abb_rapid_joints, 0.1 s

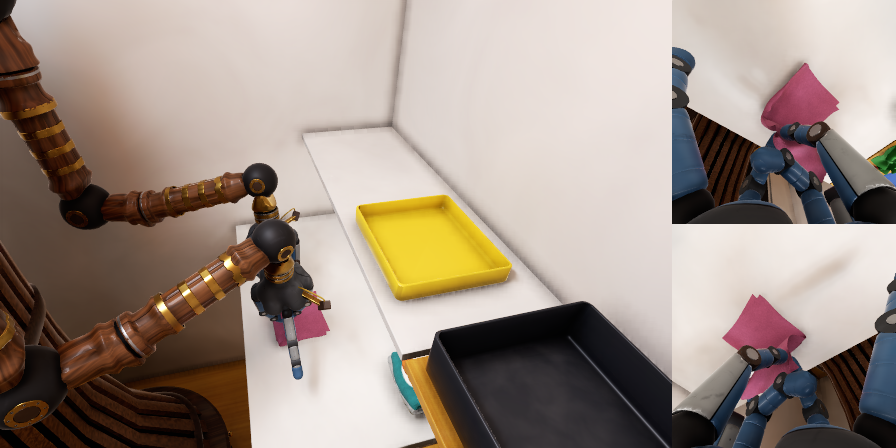R joints -18 -3 1 109 9 -97 -155, 511 -64 899, 8 19 -98, -99 11 -6, 0, tips 0 -6 176, 153 0 150, 0 13 180, 26 0 114. L joints -40 -1 23 106 11 -99 -166, 522 52 900, 5 -21 -98, 99 -8 7, 0, tips 0 6 176, 139 0 161, 0 -13 180, 26 0 113. Torso joints 578. Camera 395 -660 1615, 30 75 -59, 94 -35 3
T_ROB_R: MoveAbsJ [-17.9,-3.5,0.8,109.0,9.0,-97.4,-155.2], vmax, fine, tool0;
T_ROB_R: g_MoveTo 0.0;
T_ROB_R: Set_thumb [0.0,-6.2,176.2];
T_ROB_R: Set_index [153.3,-0.1,150.1];
T_ROB_R: Set_middle [0.4,12.8,180.1];
T_ROB_R: Set_ring [25.6,-0.1,113.6];
T_ROB_L: MoveAbsJ [-40.4,-0.9,23.1,106.2,11.2,-98.5,-165.5], vmax, fine, tool0;
T_ROB_L: g_MoveTo 0.0;
T_ROB_L: Set_thumb [0.0,6.1,176.2];
T_ROB_L: Set_index [139.4,0.0,160.8];
T_ROB_L: Set_middle [0.3,-13.4,180.5];
T_ROB_L: Set_ring [25.9,0.0,113.4];
Set_torso [577.9];

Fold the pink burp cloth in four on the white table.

T_ROB_R: MoveAbsJ [-17.8,-3.2,0.8,108.6,9.0,-97.3,-155.3], vmax, fine, tool0;
T_ROB_R: Set_thumb [0.0,-3.8,174.9];
T_ROB_R: Set_index [153.2,-0.1,150.3];
T_ROB_R: Set_middle [0.3,9.3,178.5];
T_ROB_R: Set_ring [25.5,-0.1,113.7];
T_ROB_L: MoveAbsJ [-40.3,-0.2,23.2,105.5,10.7,-99.2,-165.7], vmax, fine, tool0;
T_ROB_L: Set_thumb [0.0,3.6,174.9];
T_ROB_L: Set_index [139.9,0.0,160.0];
T_ROB_L: Set_middle [0.1,-9.8,178.8];
T_ROB_L: Set_ring [25.3,0.0,113.4];
